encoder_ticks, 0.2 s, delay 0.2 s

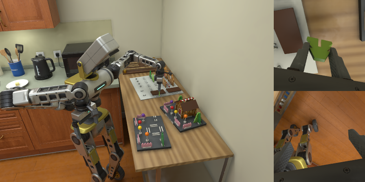R joints 8 121 17 122 -50 93 -144, 287 -319 302, 0 0 -100, 0 -100 0, 110. L joints 74 100 -77 110 -89 87 32, 304 488 110, -1 0 -100, 37 -93 -1, 39. Torso joints 470. Base. Camera 851 -803 914, -44 74 -51, 87 49 -3
2144,3426,2237,3441,1475,3104,407,110,2892,3187,1168,3301,1040,3035,2415,39,470,0,0,2048

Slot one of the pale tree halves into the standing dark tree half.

2144,3426,2237,3441,1475,3104,407,110,2896,3028,1222,3364,1022,3101,2461,37,470,0,0,2048
